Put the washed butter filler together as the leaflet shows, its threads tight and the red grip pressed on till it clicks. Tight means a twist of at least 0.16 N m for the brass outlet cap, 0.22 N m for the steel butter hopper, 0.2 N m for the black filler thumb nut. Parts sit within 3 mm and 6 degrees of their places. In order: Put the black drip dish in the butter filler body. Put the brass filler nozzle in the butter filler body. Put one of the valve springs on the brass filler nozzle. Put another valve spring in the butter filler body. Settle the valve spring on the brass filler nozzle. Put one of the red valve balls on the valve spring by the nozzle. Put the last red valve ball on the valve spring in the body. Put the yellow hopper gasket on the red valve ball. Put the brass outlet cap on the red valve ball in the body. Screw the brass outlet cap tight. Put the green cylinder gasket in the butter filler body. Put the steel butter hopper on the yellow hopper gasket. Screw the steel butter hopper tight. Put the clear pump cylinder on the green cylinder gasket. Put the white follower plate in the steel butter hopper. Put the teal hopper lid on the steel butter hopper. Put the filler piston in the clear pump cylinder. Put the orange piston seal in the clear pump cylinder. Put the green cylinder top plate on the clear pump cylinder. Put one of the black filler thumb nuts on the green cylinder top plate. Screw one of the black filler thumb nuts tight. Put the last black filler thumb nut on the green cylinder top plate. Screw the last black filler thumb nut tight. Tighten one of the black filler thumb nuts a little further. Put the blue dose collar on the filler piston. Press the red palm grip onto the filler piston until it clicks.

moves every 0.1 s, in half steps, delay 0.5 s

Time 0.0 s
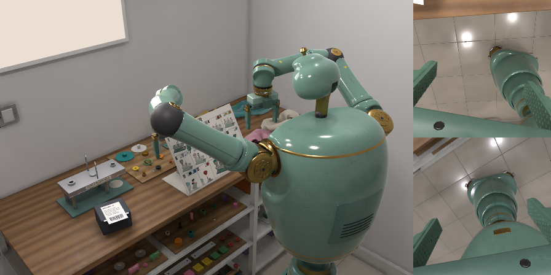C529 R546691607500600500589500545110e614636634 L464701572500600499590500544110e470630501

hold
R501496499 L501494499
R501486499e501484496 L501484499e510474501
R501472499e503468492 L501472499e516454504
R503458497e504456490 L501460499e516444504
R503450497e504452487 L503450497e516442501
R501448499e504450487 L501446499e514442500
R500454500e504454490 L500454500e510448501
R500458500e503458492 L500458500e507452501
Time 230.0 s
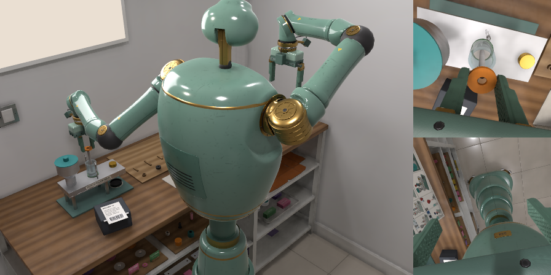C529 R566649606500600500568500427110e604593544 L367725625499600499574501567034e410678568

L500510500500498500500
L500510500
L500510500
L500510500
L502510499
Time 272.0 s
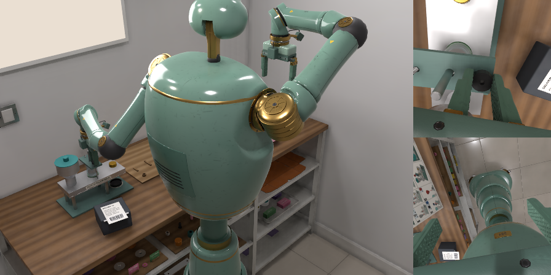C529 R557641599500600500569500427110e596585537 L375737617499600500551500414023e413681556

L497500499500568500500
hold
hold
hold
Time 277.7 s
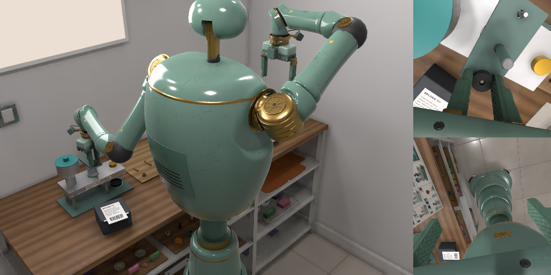C529 R557641599500600500569500427110e596585537 L374737617499600499561501580024e419688560

L498500496498612501500
L498500496498612501500e490490494
L498500496500612500500
L499500498500612500500e493490495
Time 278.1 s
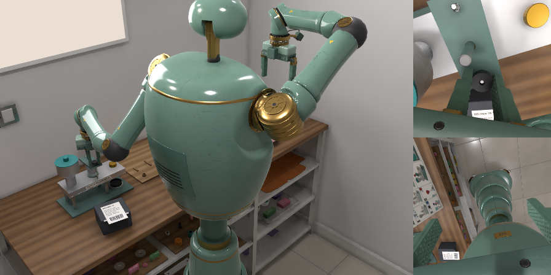C529 R557641599500600500569500427110e596585537 L374737617499600500600501499024e416684558

L499500498501610502500
L499500498501612502500e494492494
L499500498500612500500
L499500498500612500500e493492495
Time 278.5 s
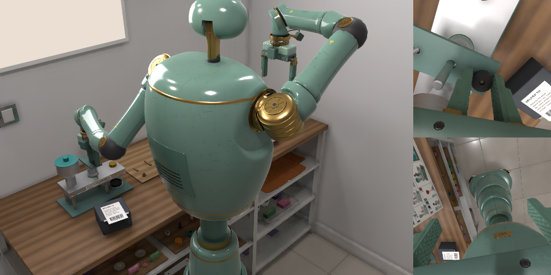C529 R557641599500600500569500427110e596585537 L375737617499600499574500433024e414683557

L499500498500612500500
L499500498500604500500
L499500498500566500500e499496498
hold
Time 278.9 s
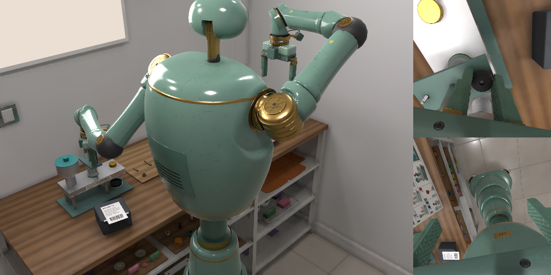C529 R557641598500600500569500427110e596585537 L375737617499600499502499400024e412680556

hold
hold
L499500498500500500510
hold
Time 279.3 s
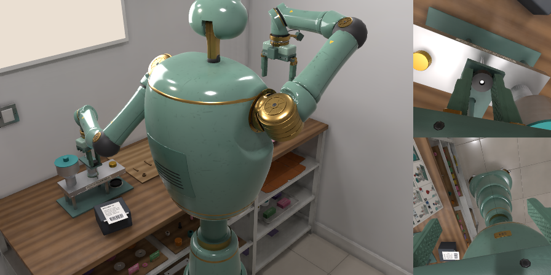C529 R557641598500600500569500427110e596585537 L375737617499600499430499429024e410678555

hold
hold
L501498502500476500500
L500498500500432500500
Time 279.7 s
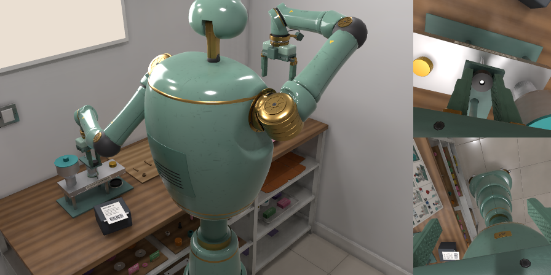C529 R557641599500600500569500427110e596585537 L375737617499600499429499430034e410678555

L500500500501400502500e508510502
L500500500500390500500
L500500500500388500500e510514506
L500498500500388500500
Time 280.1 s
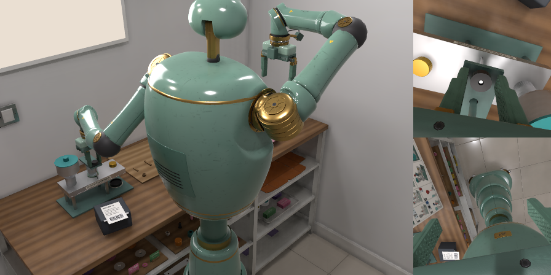C529 R557641598500600500569500427110e596585537 L374737617499600499434499425034e410678555

L500500500500388500500e510512506
L500500500500388500500
L500500500500388500500e511512508
L500498500498390501500
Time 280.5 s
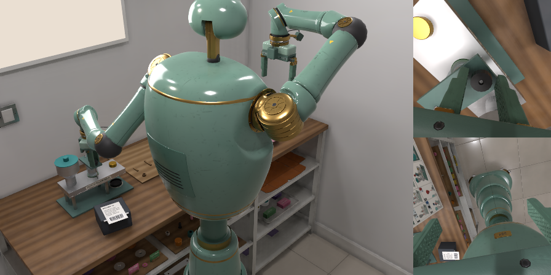C529 R557641598500600500569500427110e596585537 L374737617499600499505499400034e412680555

L500500500500390500500e509512509
L500500500500388500500
L500500500500388500500e512514510
L500498500500388500500
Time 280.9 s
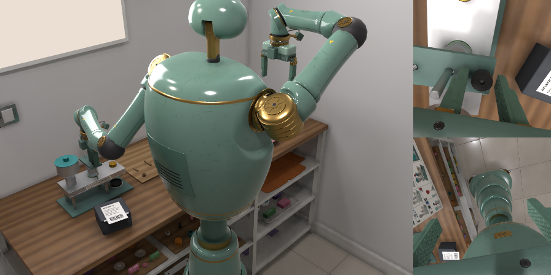C529 R557641598500600500569500427110e596585537 L374737617499600500577501436034e414682556

L501500497499388498500e512514510
L500500500500388500500
L500500500500390500500e514514513
L500498500500390500500
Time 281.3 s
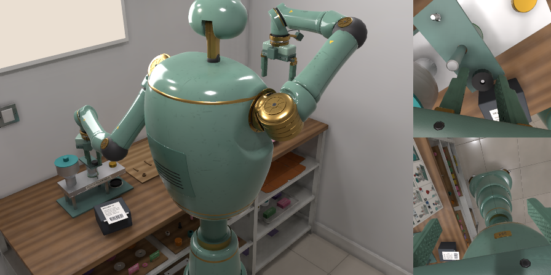C529 R557641598500600500569500427110e596585537 L374737617499600499600501502034e415684557

L502500499500388500500e516514512
L500500500500388500500
L500500500500388500500e517516516
L500500500500388500500
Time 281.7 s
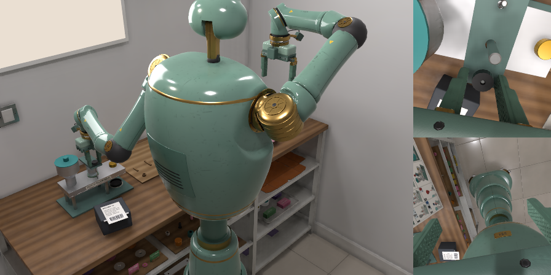C529 R557641598500600500569500427110e596585537 L374737617499600499559501581034e419688560

L500500500500390500500e519518519
L499498498500390500500
L502500499500412500500
L500500500500456500500
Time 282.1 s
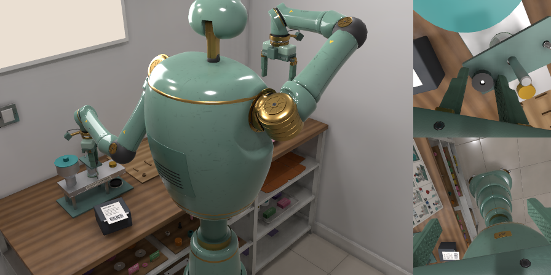C529 R557641598500600500569500427110e596585537 L374737617499600499480501598034e422690563

hold
hold
hold
L500498500500500500483
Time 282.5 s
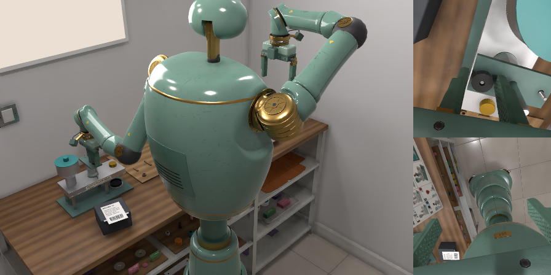C529 R557641599500600500569500427110e596585537 L374737617499600499418500558034e425694567

hold
hold
hold
L500498500500524500492
L500498500500568500500e490492490
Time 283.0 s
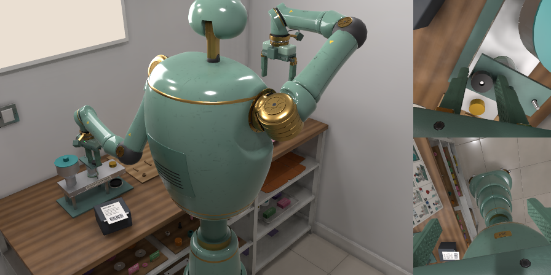C529 R557641598500600500569500427110e596585537 L374737617499600499416500554034e425694567

L500498500500600500500
L500500500500610500500
L502500499500612500500e484486483
L502500499500612500500
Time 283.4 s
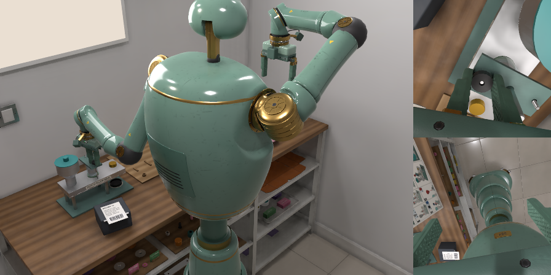C529 R557641598500600500569500427110e596585537 L374737617499600499416500555025e425694567

L502498499500612500500
L501500497500610500500e488486486
L501500497500610500500
L501500497500612500500e490488490
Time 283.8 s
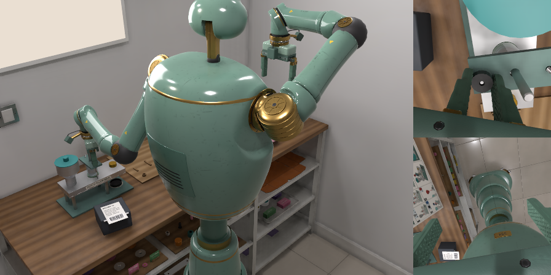C529 R557641598500600500569500427110e596585537 L374737617499600499483501599025e421690563

L501500497500612500500
L501500497500612500500e490488490
L501500497500612500500
L500500496500612500500e489490492
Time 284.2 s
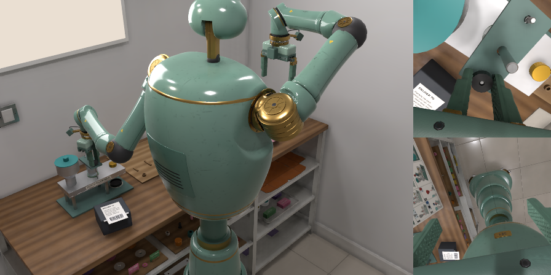C529 R557641599500600500569500427110e596585537 L374737617499600499552501586025e419688561

L500500496500612500500
L500500496498612501500e490490494
L498500496498612501500
L498500496500612500500e493490495
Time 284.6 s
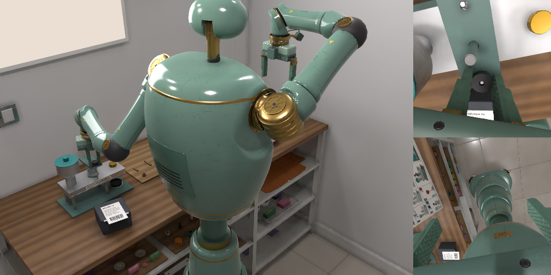C529 R557641599500600500569500427110e596585537 L374737617499600500600501510025e416684558

L498500496500610500500
L498500496500612500500
L498500496501612502500e493490495
L496500497501612502500
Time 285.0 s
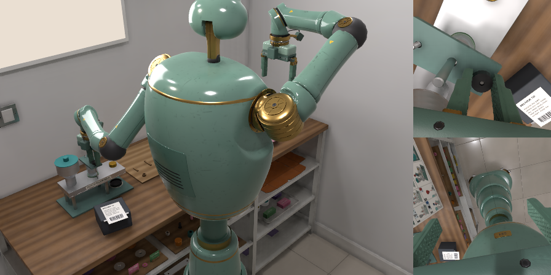C529 R557641599500600500569500427110e596585537 L375737617499600499574500433025e413682556

L497500499501612502500e496494497
L497500499500612500500
L497500499500586500500
L497500499500542500500
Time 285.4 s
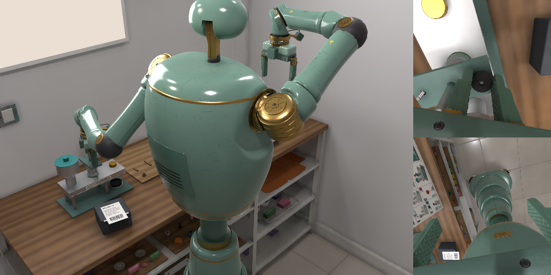C529 R557641598500600500569500427110e596585537 L375737617500600499502499400025e411680555

hold
hold
L497500499501500502510
L497500499501500502509
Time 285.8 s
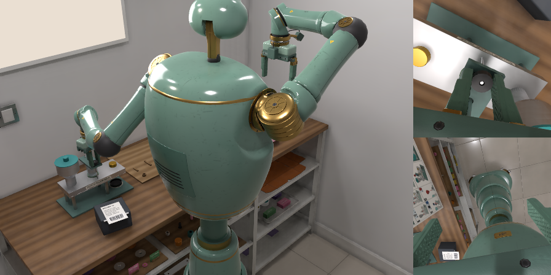C529 R557641598500600500569500427110e596585537 L375738617499600499437499423025e410678555

hold
hold
L502498499500492500500e504506503
L502498499500454500500e506510503
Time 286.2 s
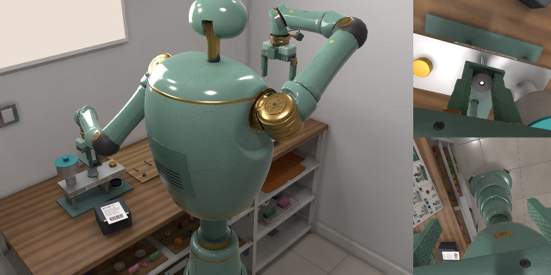C529 R557641598500600500569500427110e596585537 L375737617499600499429499430033e410677554

L500500500500412500500
L498500501500392500500e507510505
L500500500500388500500
L502500499500388500500e510512506
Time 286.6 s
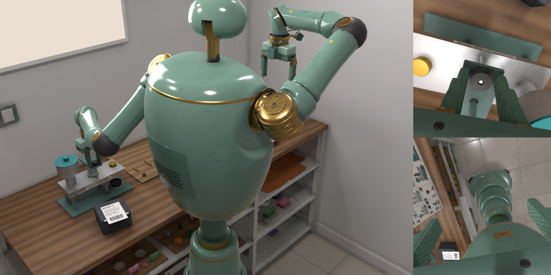C529 R557641598500600500569500427110e596585537 L374737617499600499430499428034e410678554

L500498500500388500500
L500498500500390500500e508510507
L500500500500390500500
L500500500500388500500e509512509
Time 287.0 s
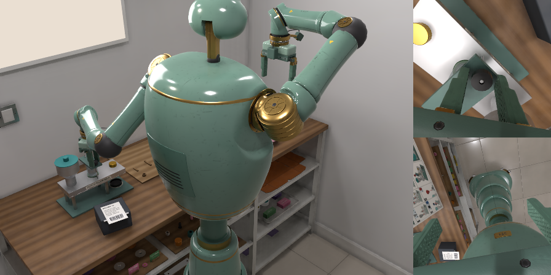C529 R557641598500600500569500427110e596585537 L374738617499600499495499400034e412680555

L500500500499388498500
L500500500499388498500e509514509
L500498500500388500500
L500500500500388500500e514514509
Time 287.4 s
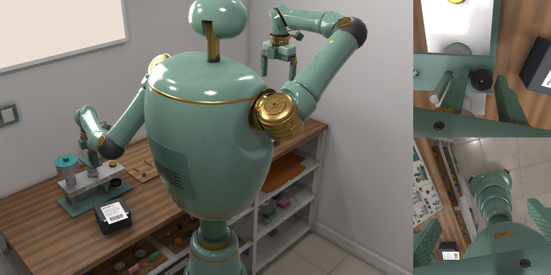C529 R557641598500600500569500427110e596585537 L374737617499600499569501428034e414682556

L499500498500390500500
L499500498500390500500e515514510
L500500500500388500500
L502500499500388500500e513514511
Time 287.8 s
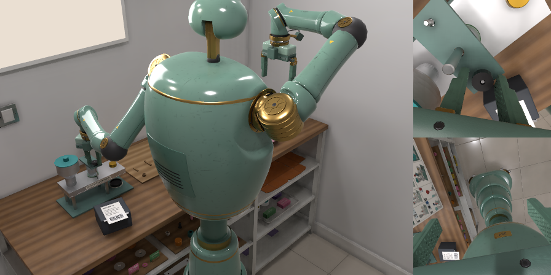C529 R557641598500600500569500427110e596585537 L374737617499600499600501502034e415684558

L502498499500388500500
L500498500500388500500e515514515
L500500500500390500500
L500500500499390498500e517516518
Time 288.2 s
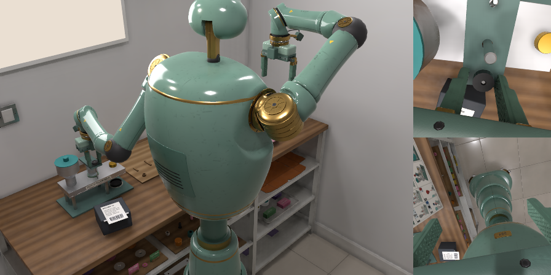C529 R557641598500600500569500427110e596585537 L374738617499600500567501575034e418687560

L499500498499388498500
L500500500500388500500e519518519
L500500500498396501500
L500500500500434500500
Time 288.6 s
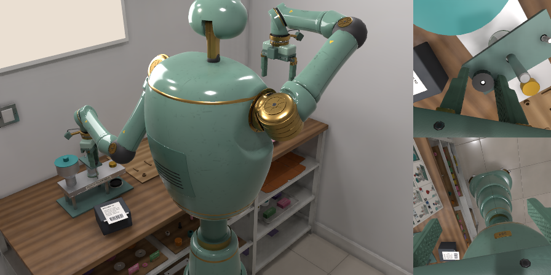C529 R557641598500600500569500427110e596585537 L374737617499600500491500600034e421690562

L500500500500476500500
L500498500
L500498500
L500498500500500500483
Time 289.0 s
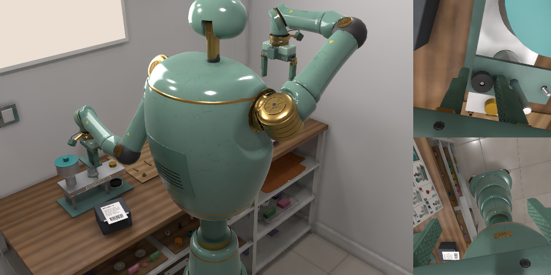C529 R557641598500600500569500427110e596585537 L374738617499600499422500563034e425693566

hold
L500500500
hold
L500500500500508500500
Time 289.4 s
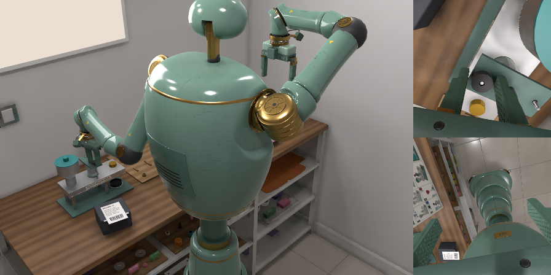C529 R557641598500600500569500427110e596585537 L374737617499600499416500554034e425694567

L500500500500546500500
L500500500500586500504e489490483
L500500500500606500500
L500500500500610500500
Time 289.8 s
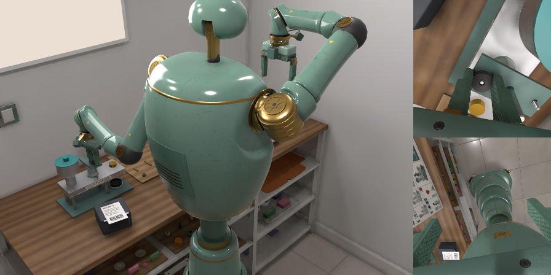C529 R557641598500600500569500427110e596585537 L374737617499600499416500553024e425694567

L502500499500612500500e486484482
L502500499500612500500
L499500498500612500500e486486487
L499500498500612500500
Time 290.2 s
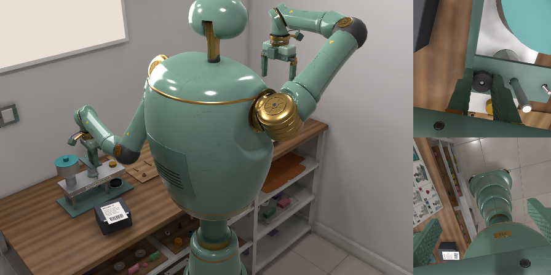C529 R557641598500600500569500427110e596585537 L374737617499600499445500583024e424693565

L499500498500612500500e487488489
L501500497500612500500
L501500497500612500500e488488490
L499500498498612501500
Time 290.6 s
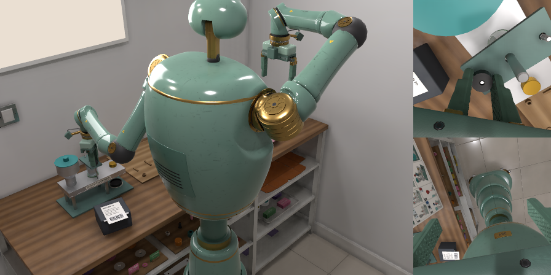C529 R557641598500600500569500427110e596585537 L374738617499600499533501594023e419688561

L499500498498612501500e488488495
L499500498498612501500
L499500498500612500500e490488494
L499500498500612500500
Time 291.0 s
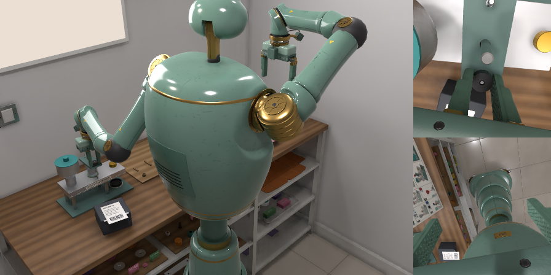C529 R557641599500600500569500427110e596585537 L374738617499600500592501539023e417686558

L499500498500612500500e493490495
L499500498500612500500
L499500498500612500500
L499500498500612500500e493492495
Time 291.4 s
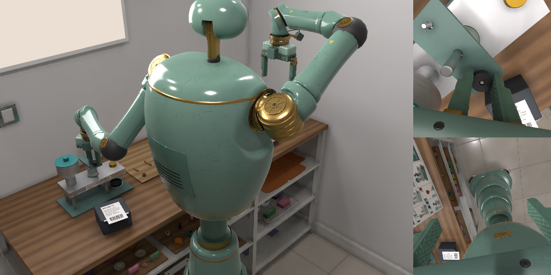C529 R557641599500600500569500427110e596585537 L375738617499600499595501469023e415683557

L499500498501612502500
L499500498501612502500
L499500498500612500500e494492497
L499500498500604500500
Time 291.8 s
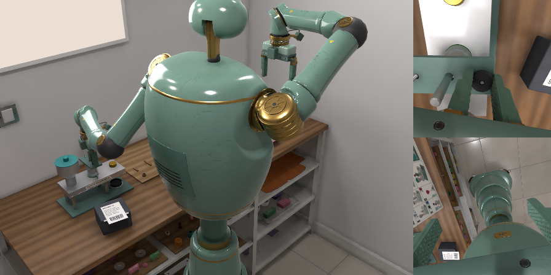C529 R557641599500600500569500427110e596585537 L375738617499600499542500409023e413681556

L499500498500566500500
hold
hold
hold
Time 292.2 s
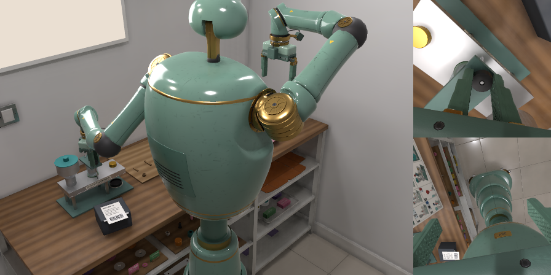C529 R557641598500600500569500427110e596585537 L375738617499600499461499408023e411678555

L499500498500500500515
hold
hold
hold
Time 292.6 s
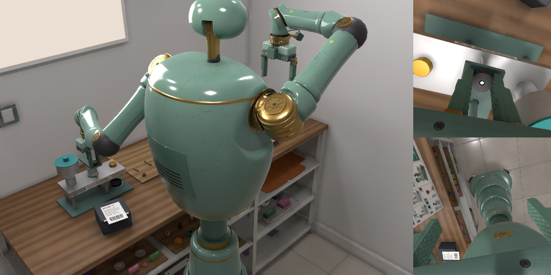C529 R557641599500600500569500427110e596585537 L375738617499600499429499430023e410677554

L501490502500498500500
L501472502500492500500
L507466510500482500500
L519472524500468500500e491496509
L537484544500452500500e494506526
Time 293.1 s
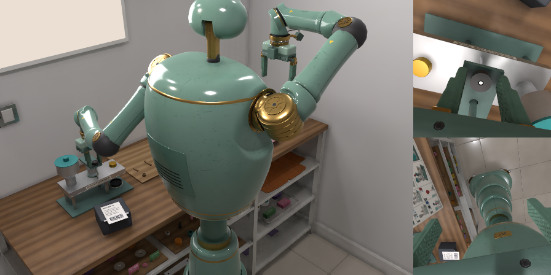C529 R557641598500600500569500427110e596585537 L374738617499600499429499430038e410677554

L553496565500436500500e492512540
L562510578500424500500e495520555
L567520582500418500500e503528564
L569526583500414500500e511532571
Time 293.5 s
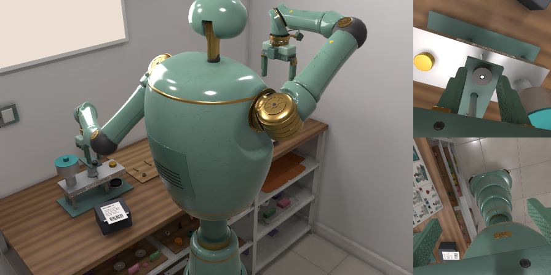C529 R557641598500600500569500427110e596585537 L375733618499600499434499425038e408675554

L569530581500412500500e519536574
L569532581500412500500e527538576
L569534583500412500500e537538578
L568534584502412499500e545536580
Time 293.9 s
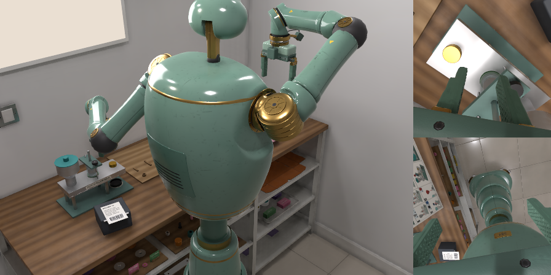C529 R557641598500600500569500427110e596585537 L387733632499600499479499402038e407679565

L567534582502412499500e553534578
L564532577500418500500e556528574
L559528568500426500500e556522567
L545522555501444502500
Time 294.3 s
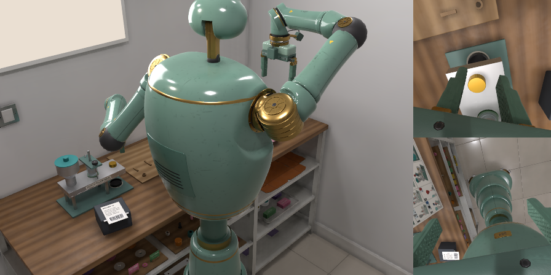C529 R557641598500600500569500427110e596585537 L401740650499600499542499409038e413687582

L531516538501468502500
L519510522502488499500
L509504509
hold
